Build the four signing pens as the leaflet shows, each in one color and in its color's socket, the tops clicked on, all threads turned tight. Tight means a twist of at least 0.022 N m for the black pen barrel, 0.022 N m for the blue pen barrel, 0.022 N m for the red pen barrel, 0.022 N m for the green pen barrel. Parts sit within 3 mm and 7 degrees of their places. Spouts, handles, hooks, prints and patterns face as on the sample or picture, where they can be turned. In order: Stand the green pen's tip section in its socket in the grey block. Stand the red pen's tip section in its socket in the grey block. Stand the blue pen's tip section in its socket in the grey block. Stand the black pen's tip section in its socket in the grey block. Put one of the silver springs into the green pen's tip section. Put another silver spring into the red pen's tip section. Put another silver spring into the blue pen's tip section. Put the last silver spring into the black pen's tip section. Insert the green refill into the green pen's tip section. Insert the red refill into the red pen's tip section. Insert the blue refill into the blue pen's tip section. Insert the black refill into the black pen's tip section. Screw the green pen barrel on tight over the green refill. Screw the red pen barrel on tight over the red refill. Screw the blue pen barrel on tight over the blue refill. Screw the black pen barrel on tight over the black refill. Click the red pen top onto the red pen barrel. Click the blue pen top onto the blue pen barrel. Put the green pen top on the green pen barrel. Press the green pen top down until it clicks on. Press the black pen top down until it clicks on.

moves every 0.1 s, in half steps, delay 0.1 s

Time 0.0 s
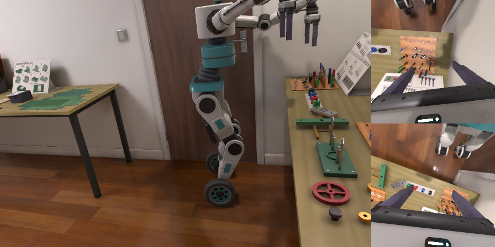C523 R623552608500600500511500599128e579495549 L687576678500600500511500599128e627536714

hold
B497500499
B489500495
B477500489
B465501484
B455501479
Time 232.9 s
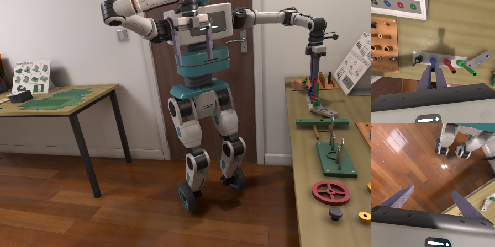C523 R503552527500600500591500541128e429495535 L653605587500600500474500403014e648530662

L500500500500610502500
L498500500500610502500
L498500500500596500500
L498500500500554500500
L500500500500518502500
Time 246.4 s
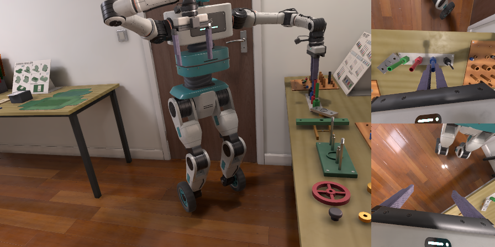C523 R503551527500600500591500541128e429495535 L653606587500600500534500594014e648532662

L500500500500606502500
L500500500500606502500
L498500500500608500500
L498500500500608500500
L500500500500606500500
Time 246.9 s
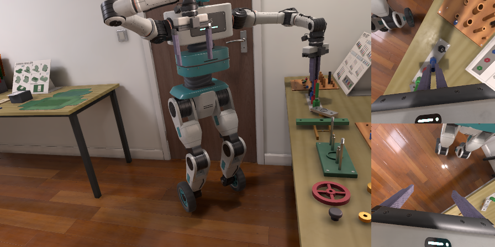C523 R503551527500600500591500541128e429495535 L653606587500600500598500521014e648531662

L500500500500606502500
L500500500500608500500
L498500500500608500500
L498500500500608500500
L500502500500608502500e501494496
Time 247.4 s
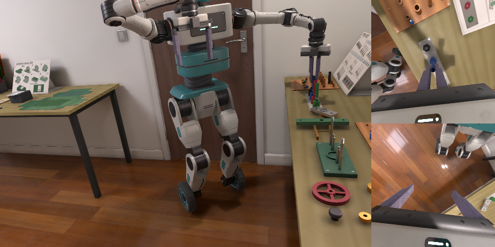C523 R503551527500600500591500541128e429495535 L653606587500600500577500436014e648531662

L500502500500606502500
L500500500500574500500
L500500500500532500500
hold
hold
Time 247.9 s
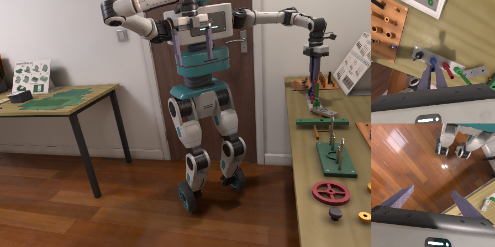C523 R503552527500600500591500541128e429495535 L653606587500600500523500403014e648531662

L500500500500500500510
hold
hold
hold
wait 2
L500484500
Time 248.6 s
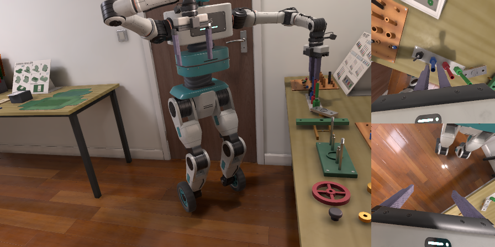C523 R503551527500600500591500541128e429495535 L653606587500600500523500403024e648531662

L500468500
L500450502500494500500
L503440506500488500500
L515448517500478500500
L528462529500468500500
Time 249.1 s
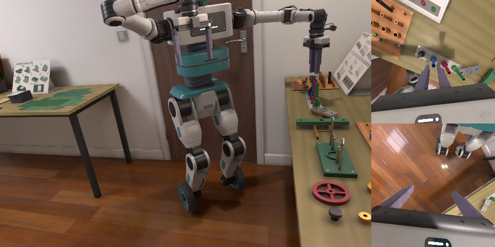C523 R503551527500600500591500541128e429495535 L654594588500600499530499404024e648528663

L536478538500464500500
L538488542500464502500
L539496544502464502500
L541500543502462500500
L541502543500464500500
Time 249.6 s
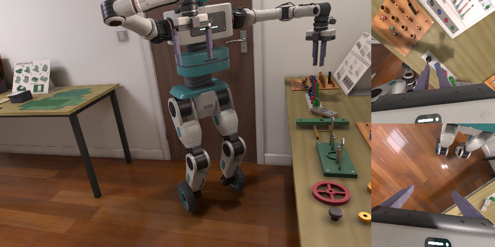C523 R503551527500600500591500541128e429495535 L665590600500600500563500422024e646523673

L541504545500464500500
L539506546500464500500
L539506544500464500500
L539506544500464498500
L541508543502464498500
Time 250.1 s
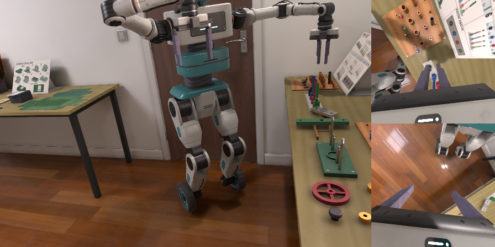C523 R503551527500600500591500541128e429495535 L675591611499600499584500445024e644520679

L541508543502464500500
L539508544500464500500
L539508544500464500500
L539510544500466500500
L538512542500464500500
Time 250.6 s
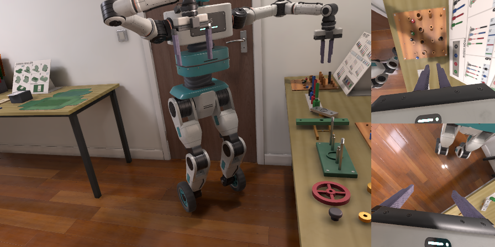C523 R503551527500600500591500541128e429495535 L686594625499600500598501480024e641517684

L540514541500464498500
L538518542502464500500
L536522542502464500500
L536526538500464500500
L533530537500464498500
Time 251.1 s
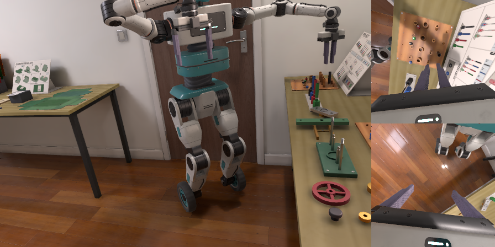C523 R503551527500600500591500541128e429495535 L697599636499600500599501515024e641517684

L527540527500466498500
L520544521500468500500
L510538512500476500500
L505528505502486498500
L500514500
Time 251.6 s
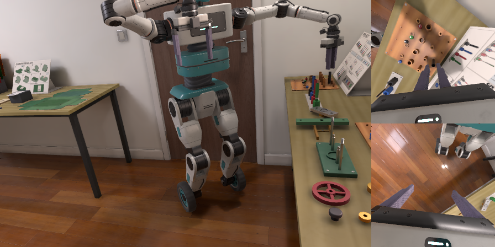C523 R503551527500600500591500541128e429495535 L701609641500600500592500539024e642519682

L500504500500500500500
hold
hold
L500506500
L500516500
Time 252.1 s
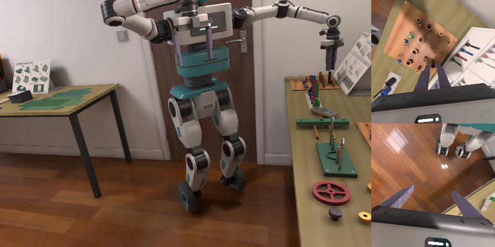C523 R503551527500600500591500541128e429495535 L701610641500600500592500540024e642519682

L500528500
L500536500
L500530500
L500520500
L500508500
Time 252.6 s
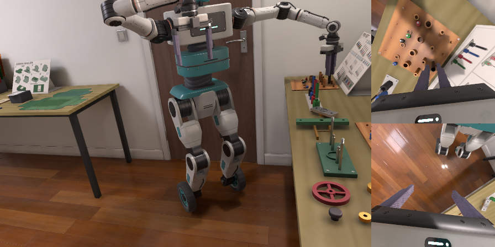C523 R503551527500600500591500541128e429495535 L701617641500600500592500540024e643521680

hold
hold
L500500500500500500476
hold
hold
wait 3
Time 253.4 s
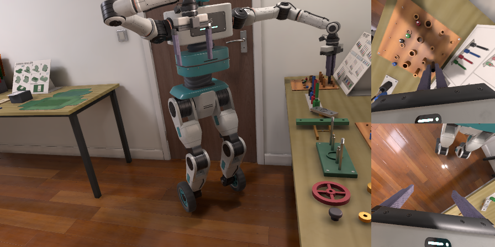C523 R503551527500600500591500541128e429495535 L701618641500600500592500540013e643521680

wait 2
L500486498500498500500
L500468498500496500500
L493444493500494500500
L481426485500492500500
L466420472500488500500e489486527
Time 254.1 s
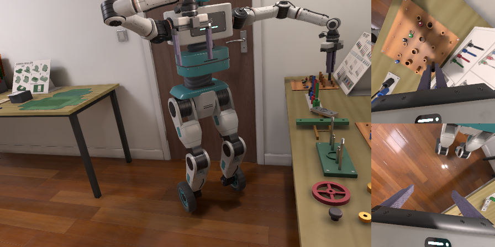C523 R503551527500600500591500541128e429495535 L701611641500600500591500542013e642519682

L454426462500488502500
L444438451500488502500
L437448447500486502500
L432460439500488502500
L431468437500488502500
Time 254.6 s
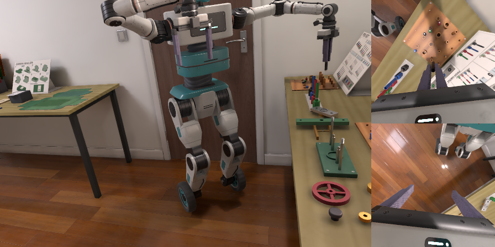C523 R503551527500600500591500541128e429495535 L686591628500600500584500554013e640516686

L429474436500488500500
L427476436498488500500
L427478436498488502500
L430484438500488502500
L440500448500488502500
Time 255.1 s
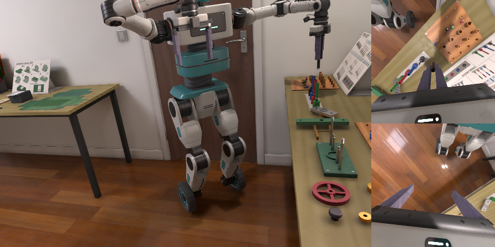C523 R503551527500600500591500541128e429495535 L666584610501600500578500563013e643519680

L454512460498490502500
L473520476
L490520492500498500500
L500516498
L500510500
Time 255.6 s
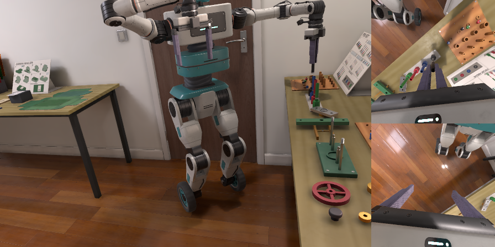C523 R503551527500600500591500541128e429495535 L658588603500600500574500567013e645522676

hold
L500502500
hold
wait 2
L502508502
L502518502
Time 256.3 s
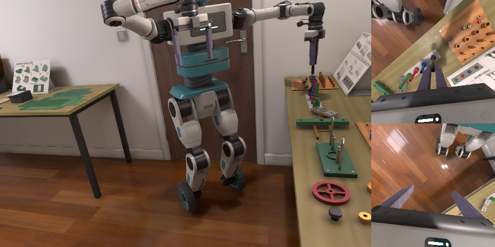C523 R503551527500600500591500541128e429495535 L658589603500600500574500567013e645522677

L502530502
L500540500
L500544500
L500540500
L500530500
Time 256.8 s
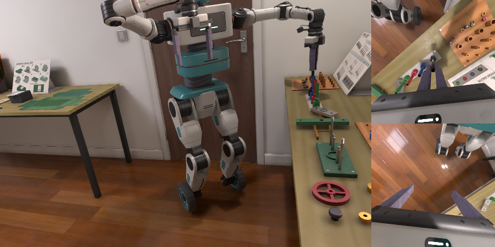C523 R503551527500600500591500541128e429495535 L658597603500600500574500567013e645523676

L500520500
L500512500
L500508500
hold
L500502500
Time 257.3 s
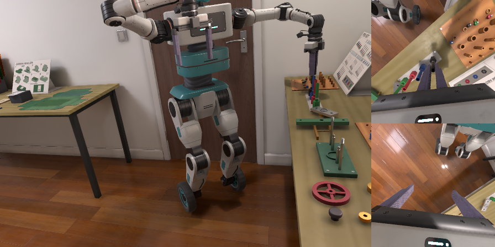C523 R503551527500600500591500541128e429495535 L658603603500600500574500567013e645523676

hold
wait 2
L498502500
L498504498
hold
L500502500500492500500
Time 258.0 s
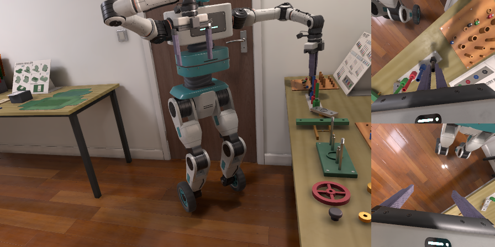C523 R503551527500600500591500541128e429495535 L658604603500600500574500567013e645523675

L500502500500456500500
L500502500500418500500
L500502500500400500500
L500502500500396500500
L500502498500396500500
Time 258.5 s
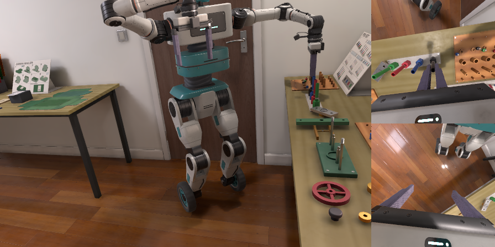C523 R503552527500600500591500541128e429495535 L658604603500600500512500599013e645524675

L500500498500396500500
L500500500500396500500
L500502500500394500500
L500502500500394500500
L500502500500404500500
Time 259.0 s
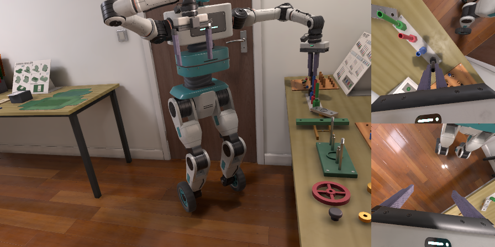C523 R503551527500600500591500541128e429495535 L658604603500600500423500564013e645524675

L500502500500440500500
L500500500500478500500
hold
hold
hold
L500502500500546500500
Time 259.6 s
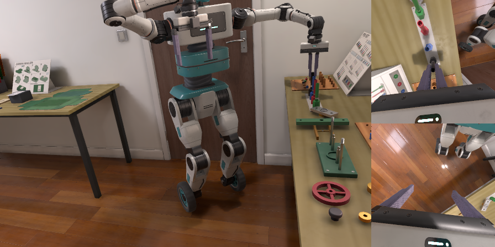C523 R503551527500600500591500541128e429495535 L658604602500600500409500541013e645524675

L500502500500592500500
L500502500500606500500
L500502500500606500500
L500502500500608500500
L500502500500608500500
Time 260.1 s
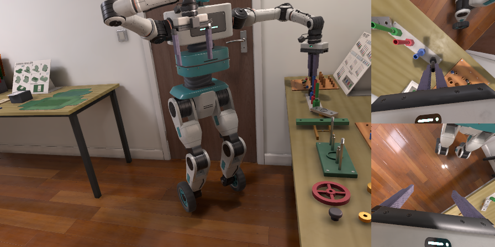C523 R503551527500600500591500541128e429495535 L658605603500600500470500595013e645524675

L500502500500608500500
L500502500500608500500
L500502500500608500500
L500502500500608500500
L500502500500608502500
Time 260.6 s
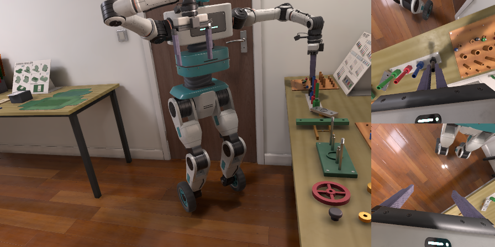C523 R503551527500600500591500541128e429495535 L658605603500600500566500575013e645524675

L500502500500608502500
L500502500498608500500
L500502500498608500500
L500502498500608500500
L500502498500608502500
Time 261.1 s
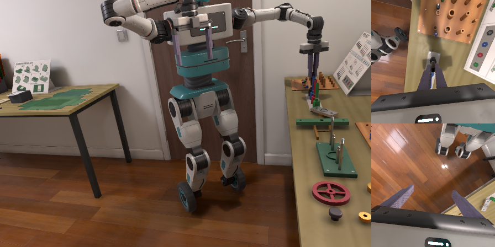C523 R503551527500600500591500541128e429495535 L658605603500600500599500483013e645524675

L500502498500608502500
L500502498498608500500
L500502498498610500500
L500502498498608502500
L500502498500608502500
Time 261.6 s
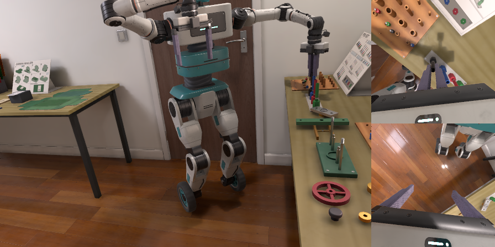C523 R503551527500600500591500541128e429495535 L658605603500600500546500411013e645524675

L498502498500608500500
L498502498498608500500
L500502500498608502500
L500502500500608502500
L500502498500600502500
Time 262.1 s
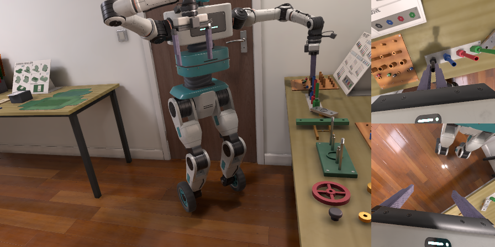C523 R503551527500600500591500541128e429495535 L658605603501600500449500414013e645524675

L500502500500564502500
hold
hold
hold
L498502500500500500510
